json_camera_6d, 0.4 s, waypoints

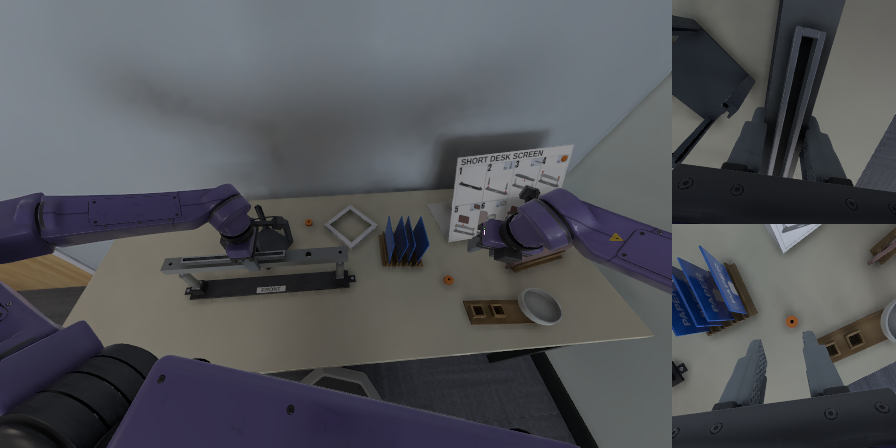R 349 58 542, 9 31 95, 97 20 -16, 38. L -215 95 606, 0 61 79, 8 79 -61, 35. Base. Camera 707, 0 -61 -79
{"right": {"position": [0.349, 0.058, 0.542], "rotation": [0.241, -0.929, 0.281, 0.966, 0.202, -0.160], "gripper": 0.038}, "left": {"position": [-0.215, 0.095, 0.606], "rotation": [0.997, -0.064, 0.052, 0.083, 0.790, -0.608], "gripper": 0.035}, "base": [0.000, 0.000, 0.000]}

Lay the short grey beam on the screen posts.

{"right": {"position": [0.349, 0.058, 0.542], "rotation": [0.241, -0.929, 0.281, 0.966, 0.202, -0.160], "gripper": 0.038}, "left": {"position": [-0.215, 0.099, 0.611], "rotation": [0.997, -0.064, 0.051, 0.082, 0.790, -0.607], "gripper": 0.025}, "base": [0.000, 0.000, 0.000]}
